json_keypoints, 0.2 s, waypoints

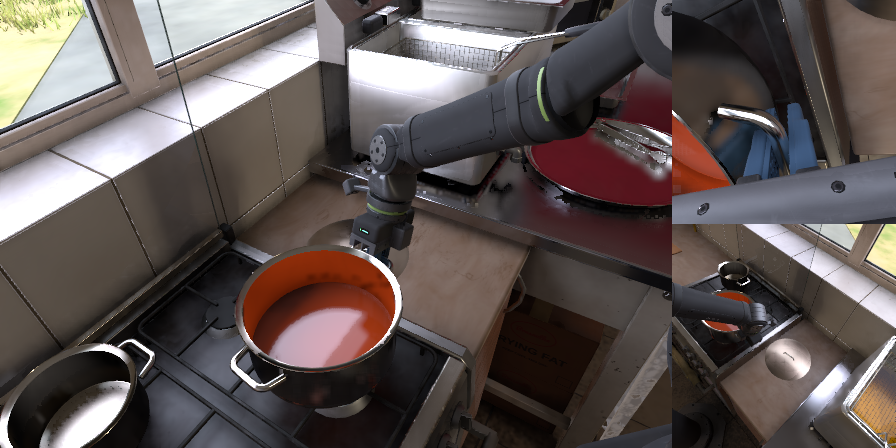R 295 -396 106, 24 20 -95, -73 -61 -31, 10. Camera 419 106 659, -11 -76 -64, -98 19 -6
{"arm": {"points": [266.6, -420.0, 220.3, 306.1, -386.9, 110.9, 284.3, -405.3, 101.5]}}

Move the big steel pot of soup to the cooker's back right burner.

{"arm": {"points": [280.0, -463.3, 218.1, 325.3, -436.4, 109.8, 309.0, -445.7, 102.6]}}
